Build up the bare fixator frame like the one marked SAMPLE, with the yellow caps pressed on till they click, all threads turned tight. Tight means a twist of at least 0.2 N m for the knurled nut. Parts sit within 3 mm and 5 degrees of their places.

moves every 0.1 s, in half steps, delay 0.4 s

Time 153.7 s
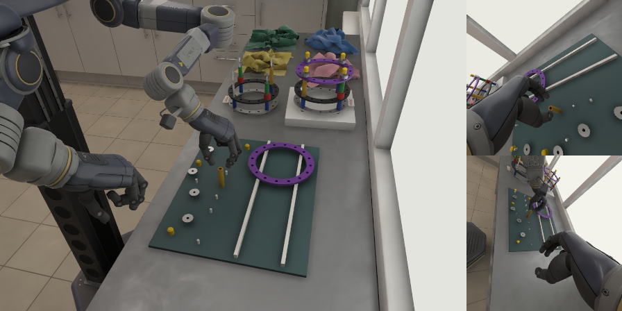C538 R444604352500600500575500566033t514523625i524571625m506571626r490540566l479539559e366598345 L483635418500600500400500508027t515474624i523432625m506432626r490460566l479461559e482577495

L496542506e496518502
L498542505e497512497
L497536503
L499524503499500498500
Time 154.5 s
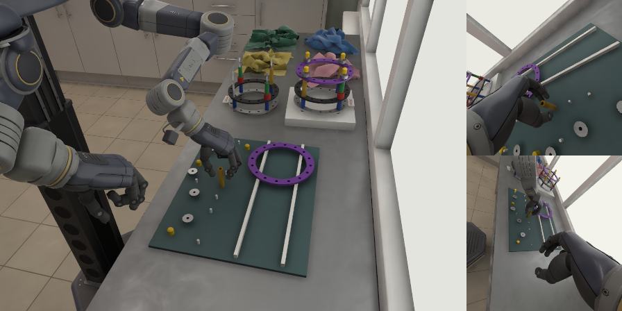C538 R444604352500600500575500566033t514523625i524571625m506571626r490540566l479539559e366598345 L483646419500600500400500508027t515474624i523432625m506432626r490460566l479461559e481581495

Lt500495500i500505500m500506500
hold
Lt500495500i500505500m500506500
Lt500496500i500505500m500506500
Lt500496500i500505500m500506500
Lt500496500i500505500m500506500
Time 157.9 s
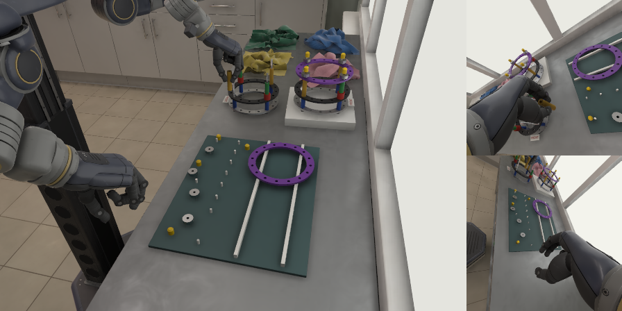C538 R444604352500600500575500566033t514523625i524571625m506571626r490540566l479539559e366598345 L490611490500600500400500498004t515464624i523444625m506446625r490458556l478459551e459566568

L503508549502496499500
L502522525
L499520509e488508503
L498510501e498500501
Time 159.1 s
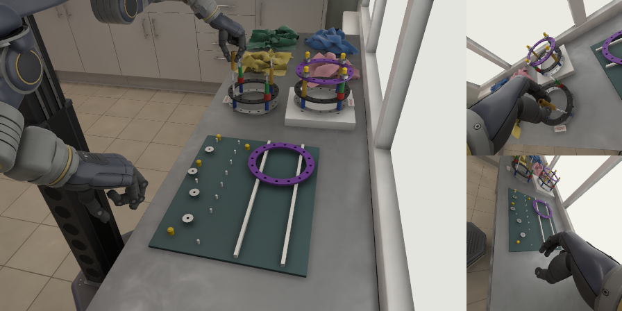C538 R444604352500600500575500566033t514523625i524571625m506571626r490540566l479539559e367598345 L492610518500600500400500494004t515464624i523444625m506446625r490458556l478459551e427570584

L498508501
L498508501
L498506501
L498506501
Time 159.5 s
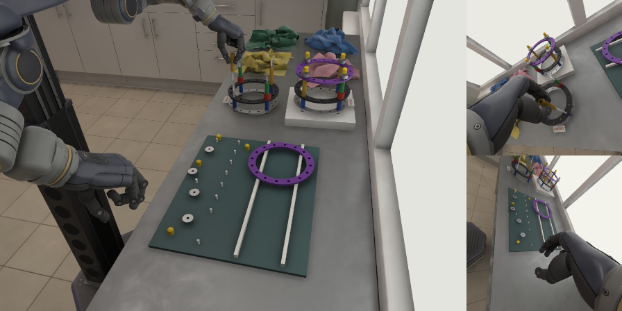C538 R444604352500600500575500566033t514523625i524571625m506571626r490540566l479539559e367598345 L491611518502600500400502494004t515464624i523444625m506446625r490458556l478459551e425572584

L496506502
L496506502
hold
hold
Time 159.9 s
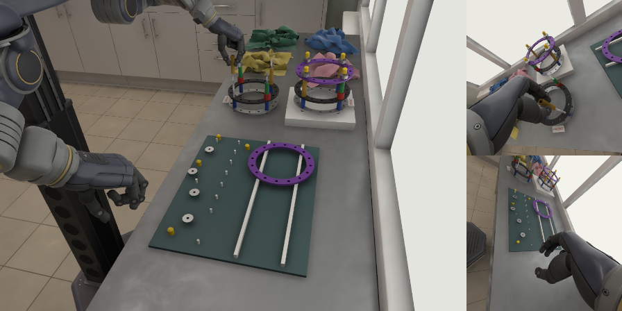C538 R444604352500600500575500566033t514523625i524571625m506571626r490540566l479539559e367598345 L492613518502600500400502494004t515464624i523444625m506446625r490458556l478459551e424573584

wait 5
L497518499
L499538498
L500554500e492526497
L500562500e490530496
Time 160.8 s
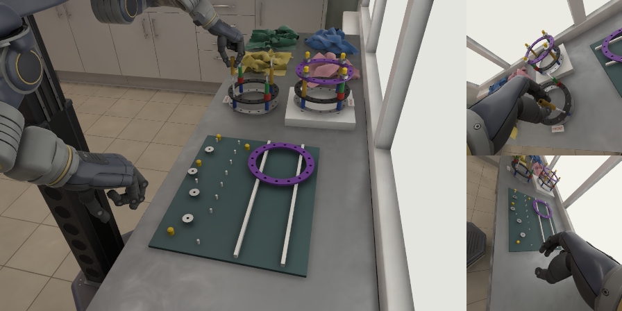C538 R444604352500600500575500566033t514523625i524571625m506571626r490540566l479539559e367598345 L491614518502600500400502494004t515464624i523444625m506446625r490458556l478459551e424574584

L498560501e489534494
L497550499e490530496
L500538500e494522496
L498526501e496514495
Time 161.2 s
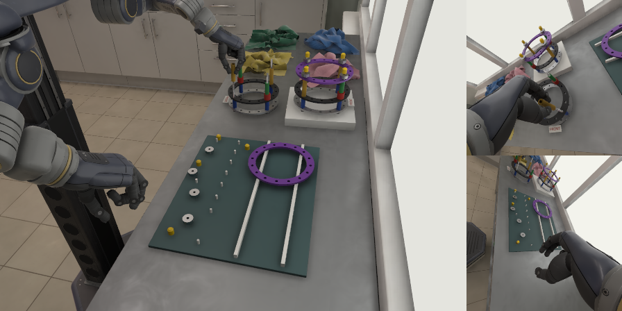C538 R444604352500600500575500566033t514523625i524571625m506571626r490540566l479539559e367598345 L492622517502600500400502494004t515464624i523444625m506446625r490458556l478459551e423578584

L497514499m500505498r500499499e497508499
hold
hold
hold
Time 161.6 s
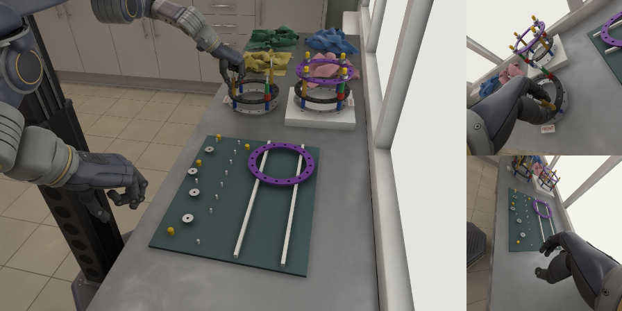C538 R444604352500600500575500566033t514523625i524571625m506571626r490540566l479539559e367598345 L492633517502600500400502494004t515464624i523444625m506446625r490458556l478459551e421584583

R509502511500496500500 L500498500t501491497i499505498m500504498
R523506523500492500500 Lt500497499i500502499m500501499
R540516537500490500500 L500496500t500501500i500499500m500499500
R553522554500490500500 L498492501t500502500i500497500m500498500
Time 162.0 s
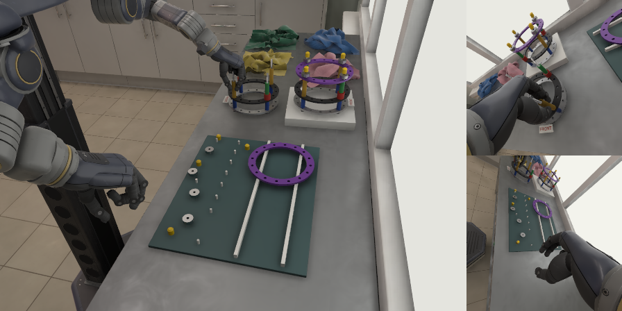C538 R444604352500600500575500566033t514523625i524571625m506571626r490540566l479539559e367598345 L492635517502600500400502493004t515464624i523444625m506446626r490457556l478459551e420585582

R561526563500490500500e552504495 L498478501t500503500i500496500m500497500
R567526565499490498500e555502496 L498460501500504500500t501503500i500495500m500496500
R567526567499490498500e563504499 L498436501500508500500t500511500i500489500m500486500r500502504l500501502
R567526567502490499500e566504502 L498418501500510500500t500509500i500490500r500501503l500502505
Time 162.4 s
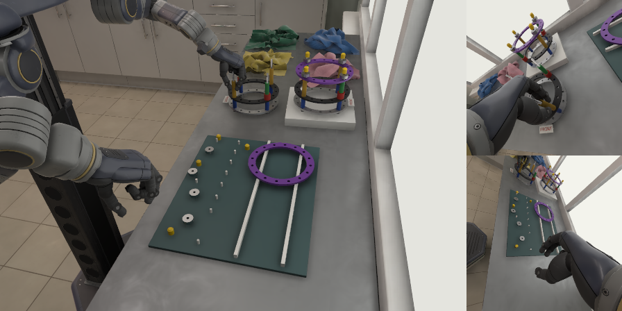C538 R451607358500600500571500570033t514523625i524571625m506571626r490540566l479539559e371599344 L492635517502600500400502494007t515466624i524443625m506444626r490457556l478459551e421585582

R567528567502490499500e570502505 L502412490500516500500t500506500r500502507l500501504
R569528566499490498500e571500509 L510422478500524500500r500501504
R569528566499490498500e573500513 L519460464500532500500l501500502
R569526564499490498500e572498517 L525498452500536500500r500500502
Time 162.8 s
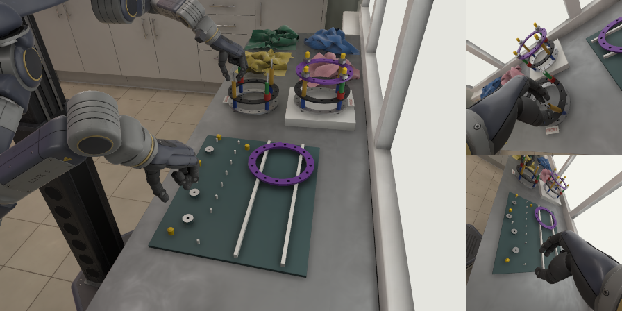C538 R466613373500600499565501576033t514523625i524571625m506571626r490540566l479539559e384599343 L492624517502600500400502497023t515473624i524435625m506435626r490458558l478459552e421579584

R567526565499490498500e572496522 L530518448500536500500r500500502l500500502
R567526567501490497500e572494526 L528522449500536500500r500500502l500500502
R567528567501492497500 L526520448500538500500r500500502
R567526565500490500500 L526518448499538498500r500500502
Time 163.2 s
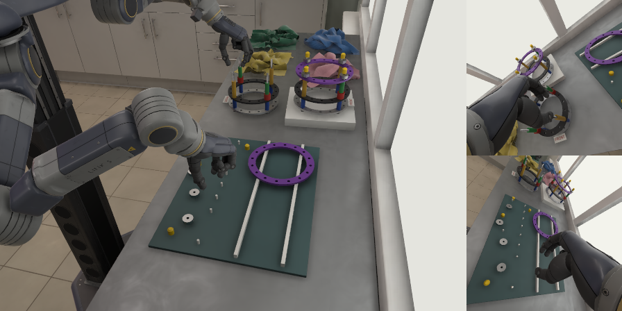C538 R482620387500600500559501581033t514523625i524571625m506571626r490540566l479539559e400599345 L495611511502600500402502518032t515477624i524430625m506429626r490460562l478460556e426570584

R567526565500490500500 L526518450499538498500l500500501
R567528565501490497500 L525518450500536500500
R562534559501492497500 L525518450500536500500
R551540548499492498500e549494544 L526518450500538500500l501501501e548508471
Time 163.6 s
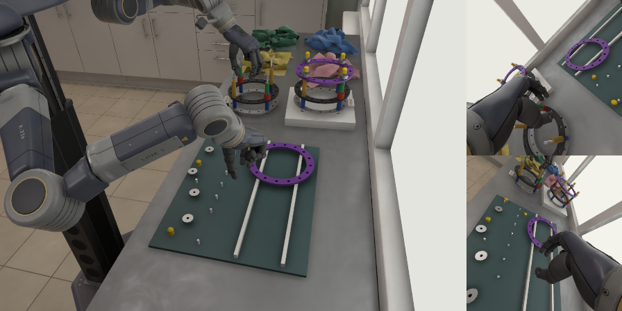C538 R498626402500600500553501585033t514523625i524571625m506571626r490540566l479539559e416598350 L502616499501600500411501545032t515477624i524430625m506429626r490460565l478460558e437572581

R530546531499494498500e529502533 L525518450500538500500e549508466
R512548512501496497500e509514522 L525518450500536500500e549514462
R501542502e501516513 L524518449499536498500e549518457
R497530499 L526518448499538498500e550518453
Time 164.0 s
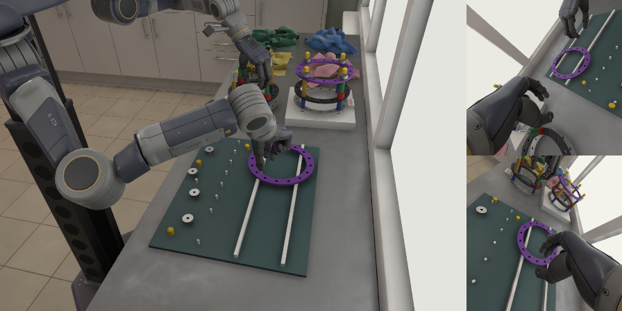C538 R512633415499600500547501589033t514523625i524571625m506571626r490540566l479539559e432597361 L508620488501600499427501568032t515477624i524430625m506429626r490460566l478460559e448575575

R496514500 L526518448500538500500
L526518448500538500500
L528518449501538497500
L528520449501536497500
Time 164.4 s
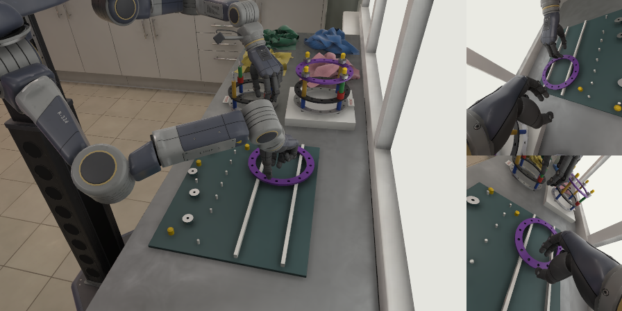C538 R516643418500600500544500590033t514523625i524571625m506571626r490540566l479539559e435598366 L514625477500600499449501586032t515477624i524430625m506429626r490460566l479461560e458577567

L526524448500536500500
L522530454500534500500
L515542468500526500500e522516445
L506552484499518498500e512518462
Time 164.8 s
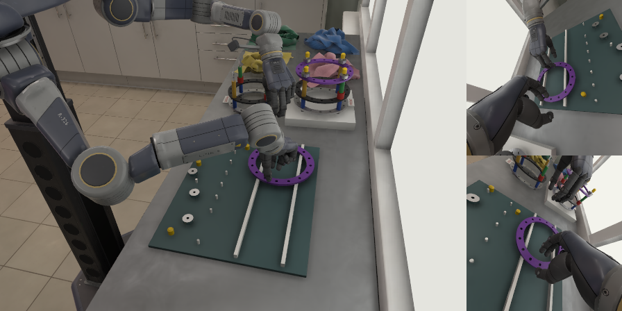C538 R516644418500600500544500590033t514523625i524571625m506571626r490540566l479539559e435599366 L521629466500600500476500597032t515477624i524430625m506429626r490460566l479461560e469581555

L502546495499512498500
L498534501502508499500
L496516502
hold
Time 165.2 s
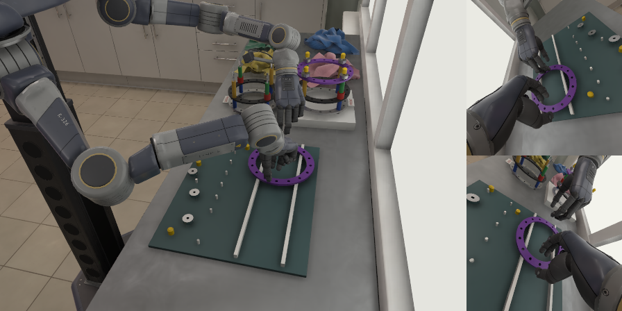C538 R516644418500600500544500590033t514523625i524571625m506571626r490540566l479539559e435599366 L526638457499600500499500600032t515477624i524430625m506429626r490460566l479461560e476585541

hold
hold
hold
R499500498
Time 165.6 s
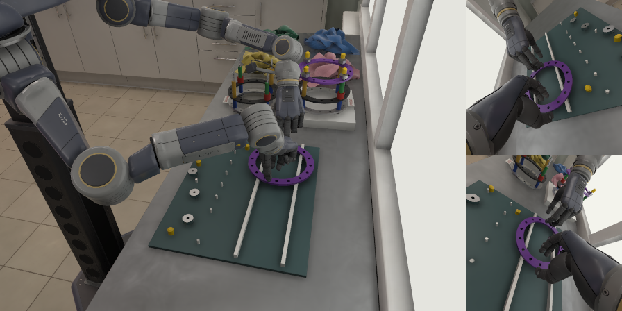C538 R516644418500600500544500590033t514523625i524571625m506571626r490540566l479539559e435599366 L526644457500600500504500600032t515477624i524430625m506429626r490460566l479461560e476588537

R498498496
hold
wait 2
R498518501 L498516496
R499534498500498500500 L498534494
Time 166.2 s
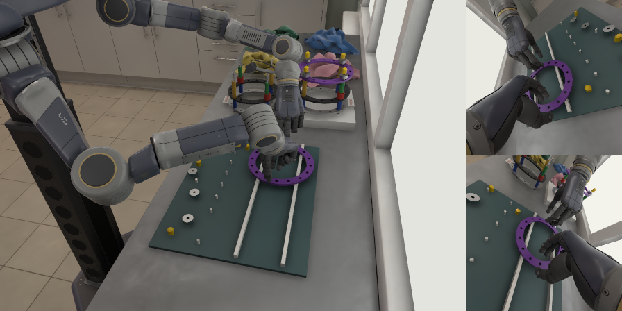C538 R516644418500600500544500590033t514523625i524571625m506571626r490540566l479539559e435599366 L526644457500600500504500600032t515477624i524430625m506429626r490460566l479461560e476588538

R499536498 L497536497
R500526500500500500500 L497528497
R498514501 L497514499499500498500
hold
hold
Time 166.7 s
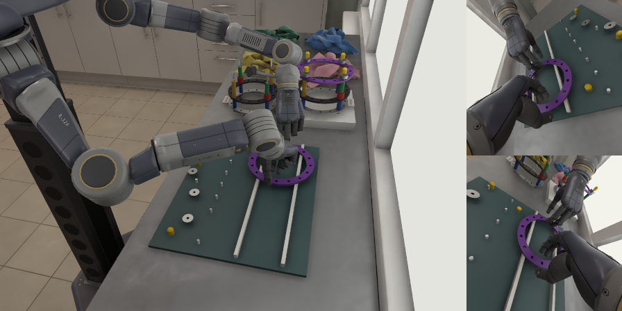C538 R516648418500600500544500590033t514523625i524571625m506571626r490540566l479539559e435601367 L526648456500600500503500600032t515477624i524430625m506429626r490460566l479461560e476590536

hold
Rt501506500i500496500m500495500 Lt500495500i500503500m500505499
Rt501507499i500495500m500494499 Li500504500m500506499
Rt501507499i500495500m500494499 Lt500495500i500504500
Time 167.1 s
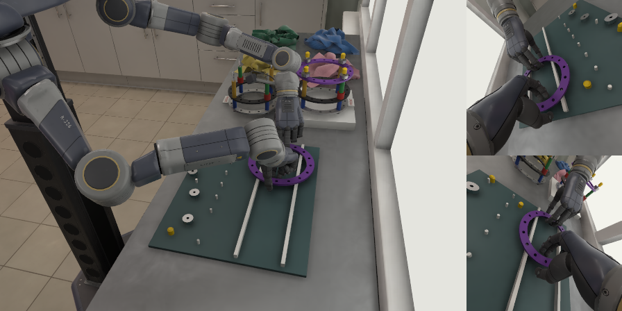C538 R516652418500600500544500590033t514523625i524571625m506571626r490540566l479539559e434602368 L526652456500600500504500600032t515477624i524430625m506429626r490460566l479461560e475592536

Rt500505500i500495500m500494500 Lt500495500i500504500m500504500
Ri500495500m500499500 Lt500496500i500504500m500504500
Rt500498500i500495500m500501500 Lt500496500i500504500m500499500
Rt500501500i499499500m500498499 Lt500501500i500504500
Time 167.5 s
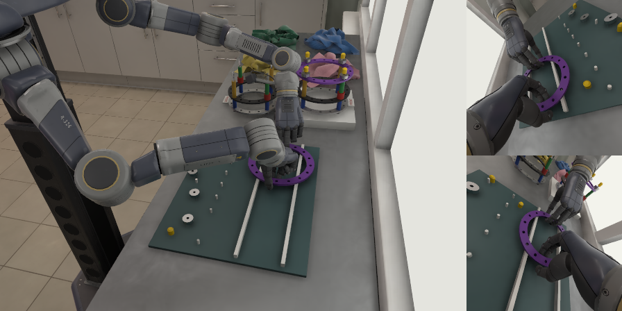C538 R516652418500600500544500590023t515528624i524567625m506566625r490540566l479539559e434602368 L526652456500600500504500600024t515472624i524433625m506434625r490460566l479461560e475592536

Rt500508498i499497499m500494499r500500499 Lt500497499i500501500m500502499
Rt501515496i499494498m499491497r500500497l500500498 Lt501490497i499504498m500506498r500500498l500500498
Rt502518494i499491497m499490496l501500497 Lt502484495i499507498m500509498r500500497l500500497
R497496499r500500497 L498496501t502482494i499508497m500509497l501500497
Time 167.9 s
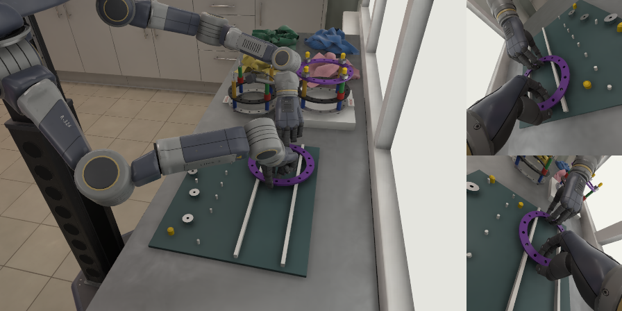C538 R516652418500600500544500590020t515529625i524563626m506565626r490540566l479539559e434602368 L526652456500600500504500600019t515469625i524437625m506435625r490460566l479461560e475592536

R497484499m500490496r500500497l501501497 L498484501r500500497l501499497
R497466499r500500497 L498466501t501484495r500500497
R496444502r500500497l500500498 L496444502r500500497l500500498e509470507
R496426502r500500497l500500498 L496426502r500500497l500500498e512460508
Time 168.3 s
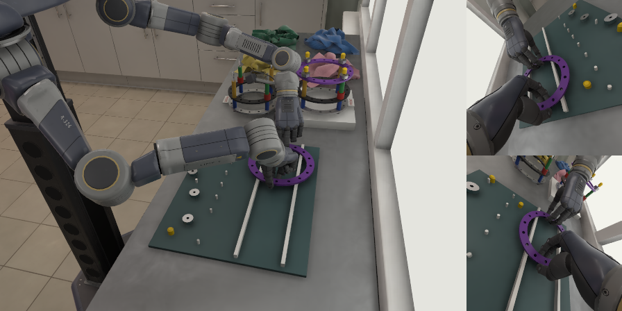C538 R516652418500600500544500590016t515532624i524562625m506563625r490540563l479539557e434602368 L526652456500600500504500600016t515468624i524437625m506436625r490460564l479461558e475592536

R495416504 L495416504e510460509
R497414512 L495414513t502484495r500499497l500499498e506458515
R493424534r500501498l500501498 L491424534
R487440557500498500500e524470511 L487440557498498501500
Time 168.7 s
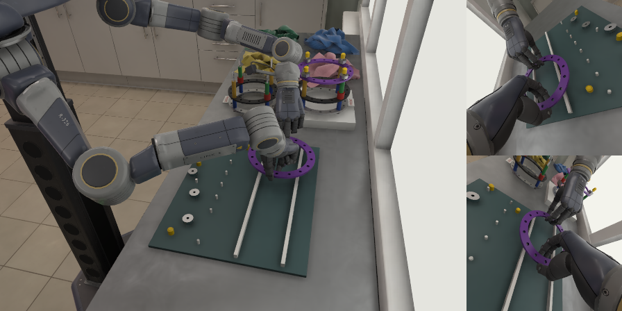C538 R516643418500600500544500590016t515532624i524562625m507563625r490540560l479539554e435600367 L526643456500600500504500600016t515468624i524437625m507436625r490460561l479461555e476589537

R484462576e526478520 L484462576r499499498l500499498
R485478587r499501499l500501499e527486528 L485478587
R485486589 L484486589
R485488587500498500500 L483488588r500498499
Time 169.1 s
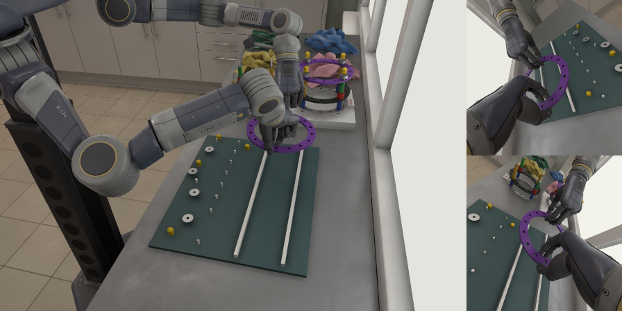C538 R515626423500600500544500590016t515532624i524562625m507563625r491540558l479540552e438593365 L525626461501600500503500600016t515467624i524437625m507436625r491459558l479460553e476580542

R484488585r500502499 L482488586503498501500e459498548
R483488579 L482488579e463492542
R488492549 L488492549
R493496514 L495496513500500500500
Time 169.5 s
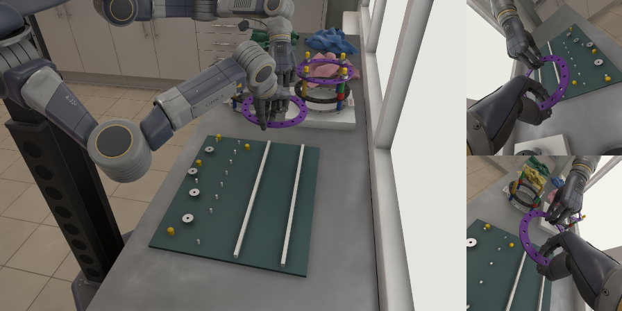C538 R513621442500600500543500590016t515532624i524562625m507563625r490541556l478541551e444589370 L522621480501600499503501600016t515467624i524437625m507436625r490458556l478459551e469580555

L498498496
hold
hold
hold
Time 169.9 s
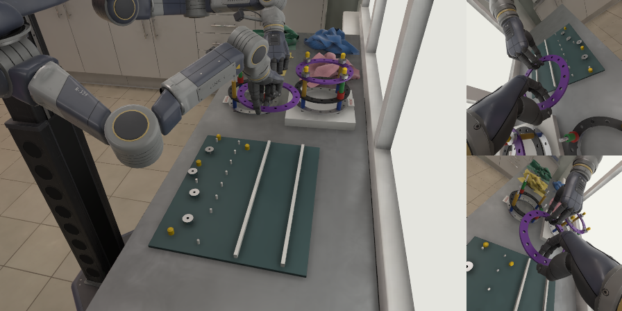C538 R510619456500600499542501591016t515532624i524562625m507563625r490543556l478541551e449587378 L519619494500600500502500600016t515467624i524437625m507436625r490457556l478459551e461579564

R490492539 L490492539
R486488573 L484488574
R484486589500498500500e527482554 L480488591500498500500e460496534
R482488590e525480554 L482488590e460494530
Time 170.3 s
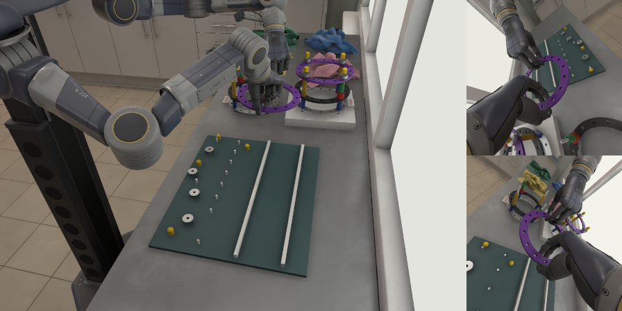C538 R510620455500600500542500591016t515532624i524562625m507563625r490543556l478541551e449588378 L520620494500600500502500600016t515467624i524437625m507436625r490457556l478459551e461579564

R482486586e522482558 L483486588e465492526
R483488583e519484561 L483486583e466494521
R485488582e517482567 L481486584t503485495m499510496e467492520
R483486583499498498500e512482569 L481488584501498502500e471490519
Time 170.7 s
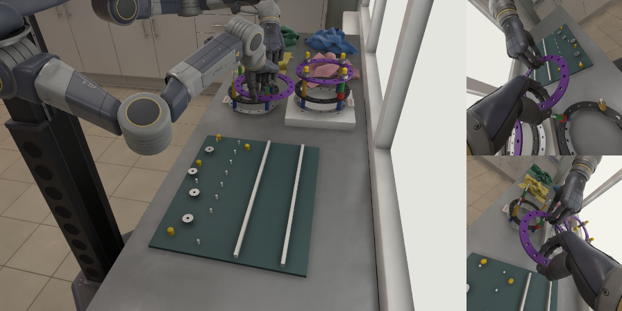C538 R508618471500600500541501591016t515532624i524562625m507563625r490543556l478541551e452585385 L517618510500600500501500600016t515467624i524437625m507436625r490457556l478459551e454580570

R481486584e509482572 L481488584e474490515
R482488581e505482569 L483488583e477488512
R486498569502500499500e501490563 L486498569
R489508550e497496545 L489508550502498499500
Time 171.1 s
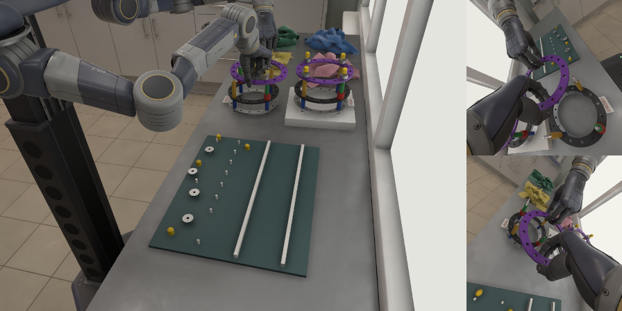C538 R505615490500600500541501591016t515532624i524562625m507563625r490543556l478541551e457581399 L514615529500600499501501600016t515468624i524437625m506436625r490457556l478459551e446578575

R492520527 L492518527
R497522508 L495522509
R497514499 L497514499
hold
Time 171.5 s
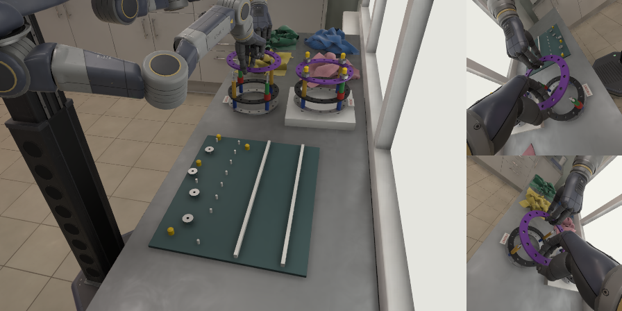C538 R502614507500600499540501592016t515532624i524562625m507563625r490543556l478541551e458578414 L511614546500600499500501600016t515468624i524438625m506436625r490457556l478459551e440576579

hold
Rm499489496
hold
hold
